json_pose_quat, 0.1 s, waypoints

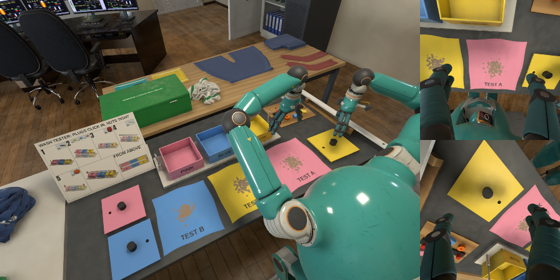R 373 -309 137, -1 13 -99, -67 73 10, 126, tips 0 -75 146, 12 74 147, -12 74 147. L 437 -48 208, 0 0 -100, 0 -100 0, 126, tips 0 75 145, 12 -74 147, -12 -74 147. Base. Camera -79 500 850, 66 -24 -71, -42 -90 -9
{"right": {"position": [0.373, -0.309, 0.137], "rotation": [0.018, -0.360, 0.931, 0.063], "gripper": 0.126, "thumb": [0.000, -0.075, 0.146], "index": [0.012, 0.074, 0.147], "middle": [-0.012, 0.074, 0.147]}, "left": {"position": [0.437, -0.048, 0.208], "rotation": [0.000, -1.000, 0.000, 0.000], "gripper": 0.126, "thumb": [0.000, 0.075, 0.145], "index": [0.012, -0.074, 0.147], "middle": [-0.012, -0.074, 0.147]}, "base": [0.000, 0.000, 0.000]}

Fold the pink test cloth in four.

{"right": {"position": [0.376, -0.300, 0.139], "rotation": [0.019, -0.380, 0.923, 0.060]}, "left": {"position": [0.437, -0.047, 0.207]}}
